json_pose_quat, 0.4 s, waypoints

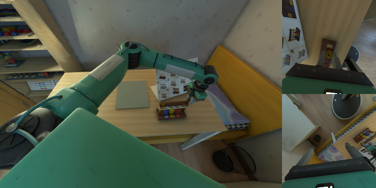R 375 -418 463, 0 0 -100, 0 100 0, 110. L 569 -88 164, 0 0 -100, -81 -58 0, 24. Base. Head 27 51. Camera 122 32 659, 56 29 -78, 45 -89 0
{"right": {"position": [0.375, -0.418, 0.463], "rotation": [0.001, 0.000, -1.000, -0.001], "gripper": 0.110}, "left": {"position": [0.569, -0.088, 0.164], "rotation": [0.001, -0.889, 0.458, 0.000], "gripper": 0.024}, "base": [0.000, 0.000, 0.000], "head": [0.470, 0.889]}

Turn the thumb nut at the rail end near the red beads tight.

{"right": {"position": [0.375, -0.418, 0.464], "rotation": [0.001, 0.000, -1.000, 0.000]}, "left": {"rotation": [0.001, -0.867, 0.498, 0.001], "gripper": 0.000}, "head": [0.467, 0.888]}
